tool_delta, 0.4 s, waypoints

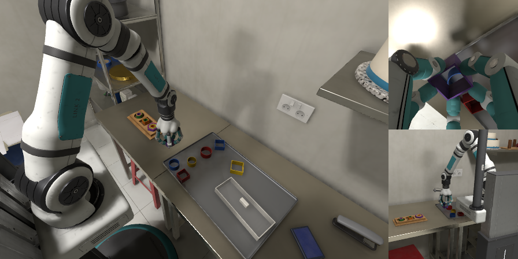R -101 671 622, 0 100 -1, 67 -1 -74, 39, tips 0 -28 147, 25 -8 146, 16 22 146, -16 22 146, -26 -9 146. Base. Camera 1595, 2 69 72, 100 -3 0

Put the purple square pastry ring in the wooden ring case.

R519350499501500498485t500505498i493501497m501494498r498495499l506502498 B500500500
